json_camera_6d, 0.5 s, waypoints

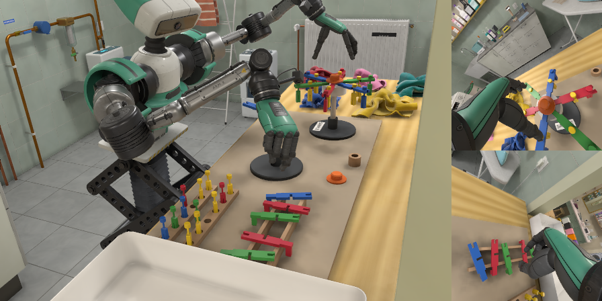R 117 24 981, -11 92 39, 48 39 -78, 12, tips 15 28 124, 15 66 126, 6 44 74, -10 40 66, -22 39 60. L 347 -305 1412, 7 90 43, -97 -5 25, 96, tips 15 12 123, 21 -106 124, 4 -106 125, -13 -107 122, -28 -104 102. Base. Camera 640, -7 -89 -44
{"right": {"position": [0.117, 0.024, 0.981], "rotation": [0.869, -0.097, 0.485, 0.481, 0.391, -0.784], "gripper": 0.012, "thumb": [0.015, 0.028, 0.124], "index": [0.015, 0.066, 0.126], "middle": [0.006, 0.044, 0.074], "ring": [-0.010, 0.040, 0.066], "little": [-0.022, 0.039, 0.060]}, "left": {"position": [0.347, -0.305, 1.412], "rotation": [-0.248, 0.437, -0.865, -0.967, -0.051, 0.251], "gripper": 0.096, "thumb": [0.015, 0.012, 0.123], "index": [0.021, -0.106, 0.124], "middle": [0.004, -0.106, 0.125], "ring": [-0.013, -0.107, 0.122], "little": [-0.028, -0.104, 0.102]}, "base": [0.000, 0.000, 0.000]}

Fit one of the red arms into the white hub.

{"right": {"position": [0.125, 0.105, 0.922], "rotation": [0.998, 0.034, -0.047, -0.057, 0.451, -0.891], "gripper": 0.013, "thumb": [0.015, 0.029, 0.125], "index": [0.015, 0.066, 0.125], "middle": [0.006, 0.044, 0.074], "ring": [-0.010, 0.040, 0.066], "little": [-0.021, 0.039, 0.059]}, "left": {"position": [0.348, -0.305, 1.412], "rotation": [-0.248, 0.437, -0.865, -0.967, -0.052, 0.251], "gripper": 0.096, "thumb": [0.015, 0.012, 0.123], "index": [0.021, -0.106, 0.124], "middle": [0.004, -0.106, 0.125], "ring": [-0.013, -0.107, 0.122], "little": [-0.028, -0.104, 0.102]}, "base": [0.000, 0.000, 0.000]}
